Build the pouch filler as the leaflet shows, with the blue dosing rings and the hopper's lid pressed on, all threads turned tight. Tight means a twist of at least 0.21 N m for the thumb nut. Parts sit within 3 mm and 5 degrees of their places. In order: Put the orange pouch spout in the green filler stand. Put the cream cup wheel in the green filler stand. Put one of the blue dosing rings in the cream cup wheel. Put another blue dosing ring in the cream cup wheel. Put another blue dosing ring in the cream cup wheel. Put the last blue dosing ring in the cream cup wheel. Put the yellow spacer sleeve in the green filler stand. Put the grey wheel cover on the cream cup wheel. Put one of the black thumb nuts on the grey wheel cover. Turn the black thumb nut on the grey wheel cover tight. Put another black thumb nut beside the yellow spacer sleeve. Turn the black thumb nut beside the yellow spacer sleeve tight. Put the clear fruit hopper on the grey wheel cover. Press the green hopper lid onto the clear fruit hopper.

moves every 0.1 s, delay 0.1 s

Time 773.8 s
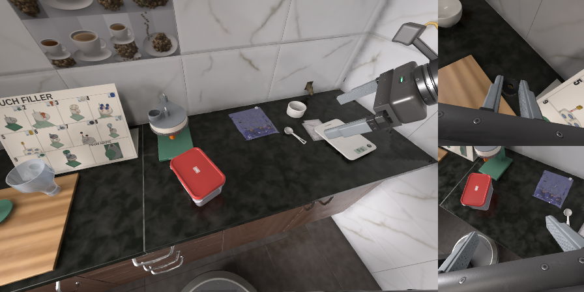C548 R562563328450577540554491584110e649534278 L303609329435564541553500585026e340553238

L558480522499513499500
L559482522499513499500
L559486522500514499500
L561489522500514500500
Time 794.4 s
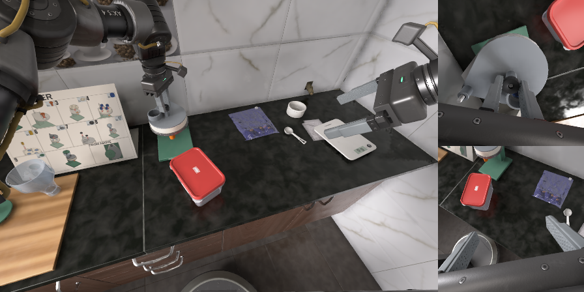C548 R562563328450577540554491584110e649534278 L451601385499600500466500406033e433518324

L500500500500456500500
L501500500500442500500e498516506
L500500500500439500500
L500500500500439500500e500511504
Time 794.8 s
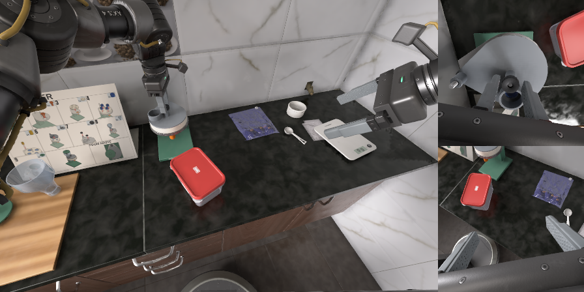C548 R562563328450577540554491584110e649534278 L451601385500600500510500400036e433521325

L499501500500439500500e500504501
L500500500500439500500e500500500
L500500499500438500500e500498500
L500499499500439500500
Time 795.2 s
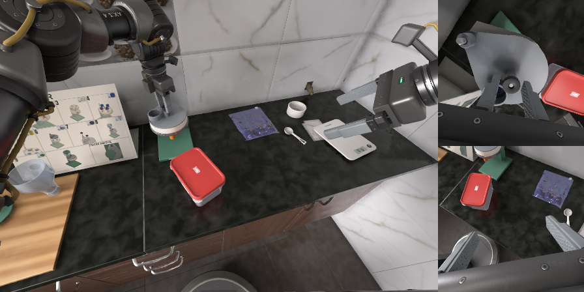C548 R562563328450577540554491584110e649534278 L451601385500600500584500446036e433523326

L499500500500438500500e499500500
L499500500500438500500e501500501
L500500500500438500500e499497499
L500500499500439500500e498499500
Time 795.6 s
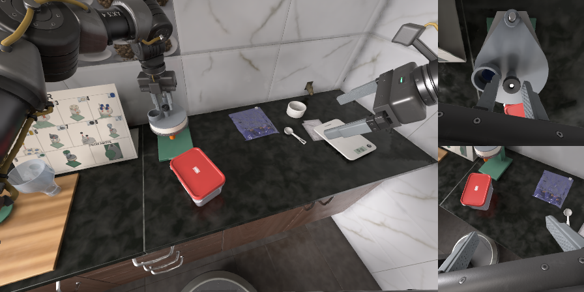C548 R562563328450577540554491584110e649534278 L451601385501600500599500515036e432524326

L500500500500439500500e499500500
L500500500500438500500e500500500
L500500500500438500500e499500500
L500500500500438500500e500499500
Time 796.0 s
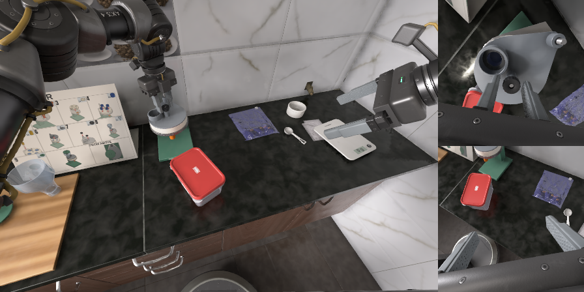C548 R562563328450577540554491584110e649534278 L452601385501600500558500581036e432523326

L500499500500439500500e500500500
L500499500500439500500e501500500
L500499500500439500500e500500500
L500500500500438500500e500500500
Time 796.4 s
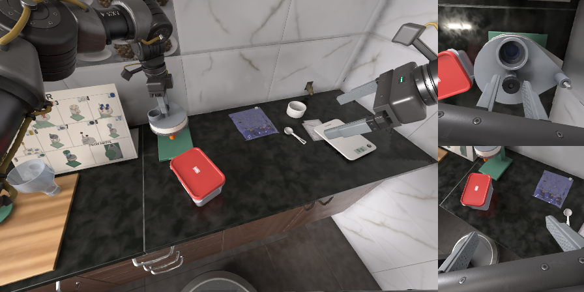C548 R562563328450577540554491584110e649534278 L452601385500600501481499598036e432523326

L500500499500439500500e500500500
L500501499500439500500e501500500
L499500500500439500500e502499500
L499500500500438500500e501500500
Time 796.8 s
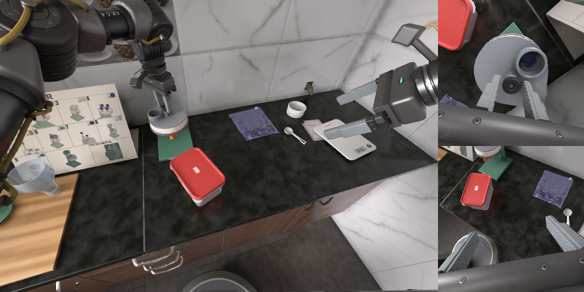C548 R562563328450577540554491584110e649534278 L452601385500600501416499554036e432523326

L500499500500438500500e501501500
L500500499500438500500
L500500500500443500479
L500501500500460500500
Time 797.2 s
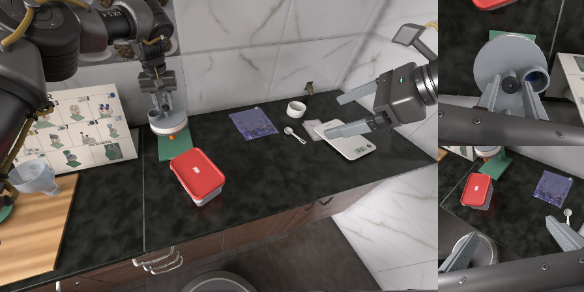C548 R562563328450577540554491584110e649534278 L451601385499600500403499477036e433524326

L500500500500480500500
hold
hold
L499500499500500500500
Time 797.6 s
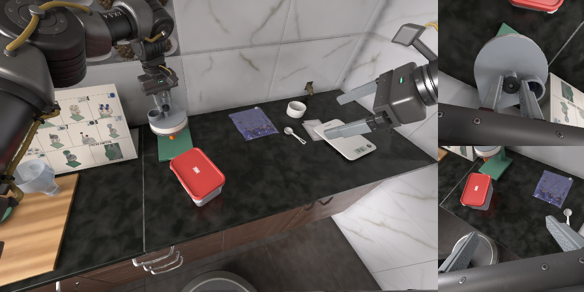C548 R562563328450577540554491584110e649534278 L452601385499600500418500443027e433527327

hold
hold
hold
hold
L499500499500523500500
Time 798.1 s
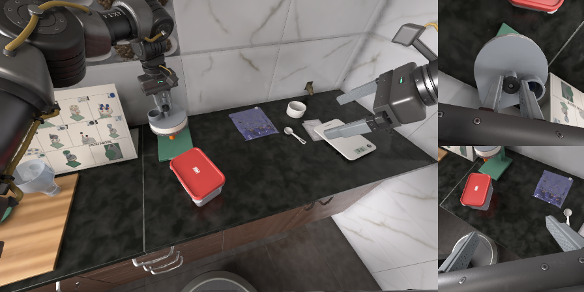C548 R562563328450577540554491584110e649534278 L451601385499600500418500443027e433527326

L499500499500545500500e498489497
L499500499500560500500
L499500500500562500500
L499500499500563500500
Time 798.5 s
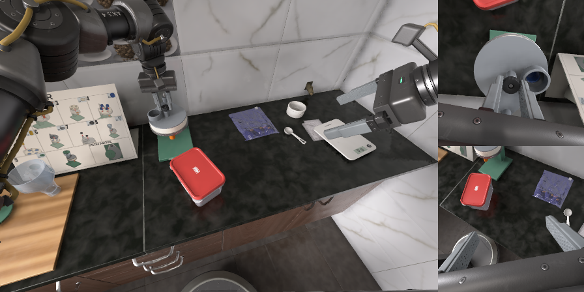C548 R562563328450577540554491584110e649534278 L451601385500600500400500506027e432523325

L499500499500563500500
L499500499500562500500e501494499
L499500499500562500500e500499500
L499500499500562500500e500502501
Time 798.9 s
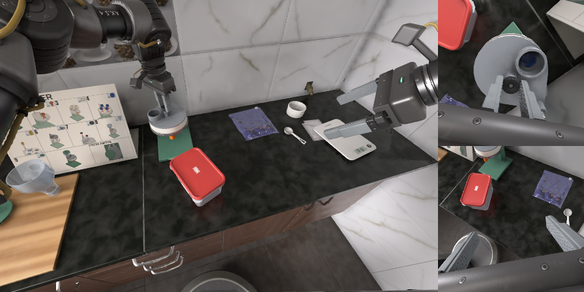C548 R562563328450577540554491584110e649534278 L451601385500600501436500577027e432520324

L500500499500562500500
L500500499500562500500e501500501
L500500499500562500500e501501501
L500500499500561500500e501502501
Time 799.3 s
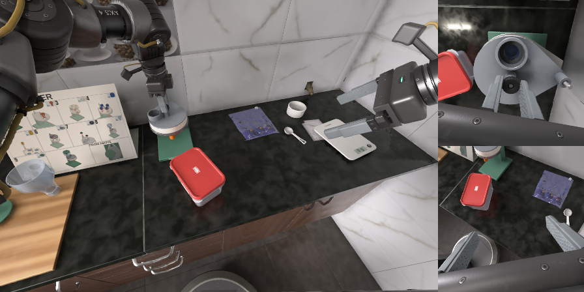C548 R562563328450577540554491584110e649534278 L451601385501600501503499600027e432519324

L500500499500562500500e501501500
L499500499500562500500e502501501
L499500499500562500500e501501501
L499500499500562500500e501500500
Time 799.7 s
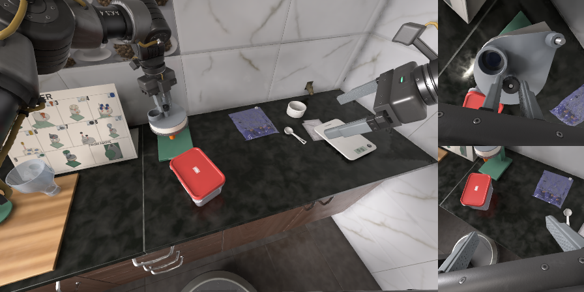C548 R562563328450577540554491584110e649534278 L451601385501600500574499567027e432520324

L499500499500562500500e502500500
L499500499500562500500e502500500
L499500499500561500500e501501501
L499500499500561500500e501500500
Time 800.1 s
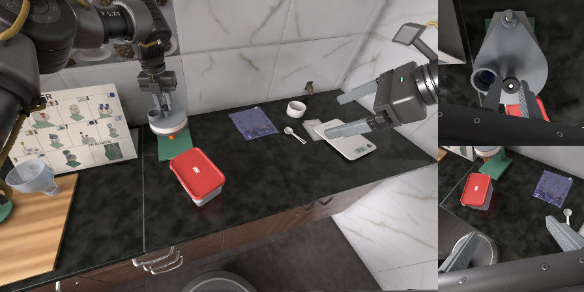C548 R562563328450577540554491584110e649534278 L451601385501600500600499491027e432520324

L499500499500562500500e500500500
L499500499500563500500e500499499
L499500499500562500500e500501500
L499500499500562500500e500500500
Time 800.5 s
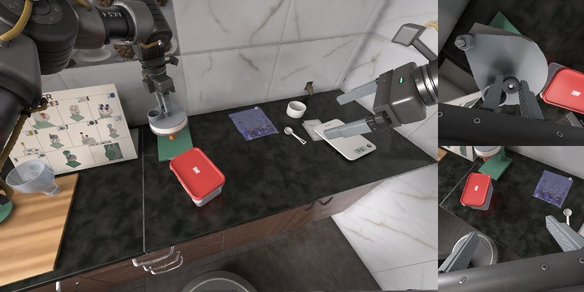C548 R562563328450577540554491584110e649534278 L451601385500600499562500422027e433520324

L499500499500561500500e499500500
L499500499500562500500e499498499
L499500499500558500510
L499500499500539500509
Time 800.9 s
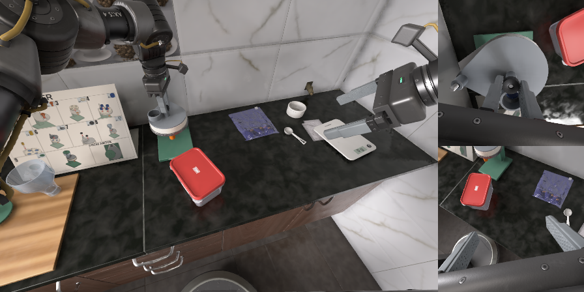C548 R562563328450577540554491584110e649534278 L451601385500600500486500401027e433520324

L499500499500512500500
L500500500500480500500
L500500500500455500500
L501500501500442500500
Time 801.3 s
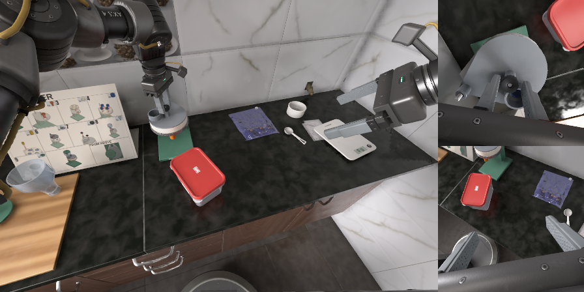C548 R562563328450577540554491584110e649534278 L451601385499600500480500402036e433519324

L500500500500439500500
L500500500500439500500e499509503
L499500499500439500500e498504501
L500499500500439500500e499501500
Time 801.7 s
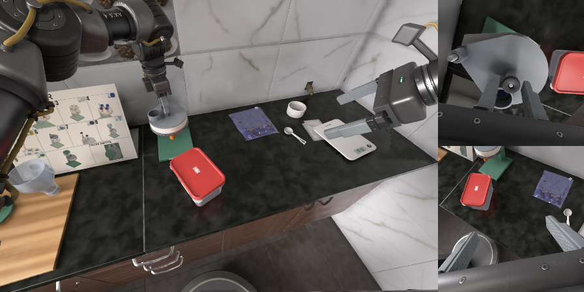C548 R562563328450577540554491584110e649534278 L451601385500600499564499423036e433524326

L500500499500438500500e498500500
L500500500500438500500e498500500
L500501500500438500500e499499500
L500500500500439500500
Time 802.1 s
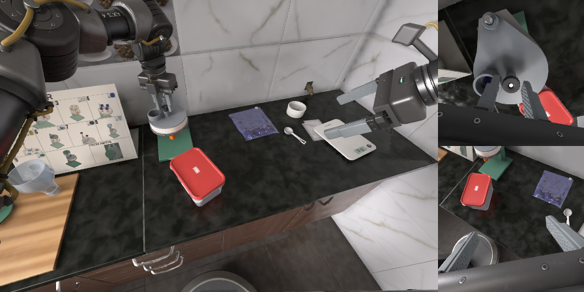C548 R562563328450577540554491584110e649534278 L451601385501600500599499484036e432524326

L500499500500439500500e499500500
L499500500500439500500e500498500
L499500500500438501500e500497499
L500500499500438500500e501499501
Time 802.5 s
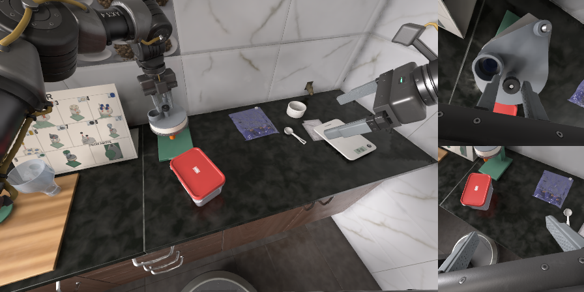C548 R562563328450577540554491584110e649534278 L451601385501600500580500560036e432524326

L500499499500438500500e499499500
L500500500500438500500e499500499
L500500500500439500500e500501500
L500500500500439500500e500501500
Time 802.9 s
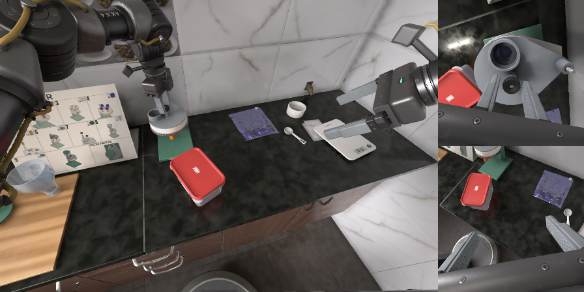C548 R562563328450577540554491584110e649534278 L451601385500600500512500599036e432523326

L500499500500438500500e500500500
L500500500500439500500e500500500
L500500500500439500500e501501500
L500500500500439500500e500500499
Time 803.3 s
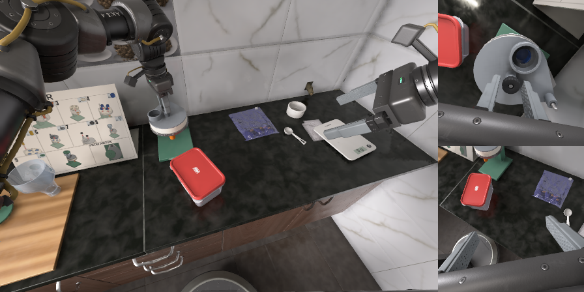C548 R562563328450577540554491584110e649534278 L451602385500600501437500577036e432524326

L500500500500438500500e500499499
L500500499500438500500e500500500
L500500499500439500500e500502500
L499500500500438500500
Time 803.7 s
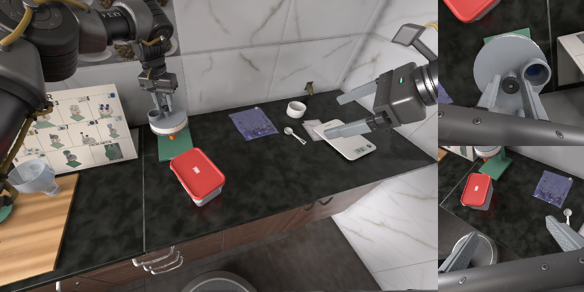C548 R562563328450577540554491584110e649534278 L452601385499600500400499507036e432524326

L499500500500442500479
L500500500500459500500
L500500500500481500500
L499500500500495500500
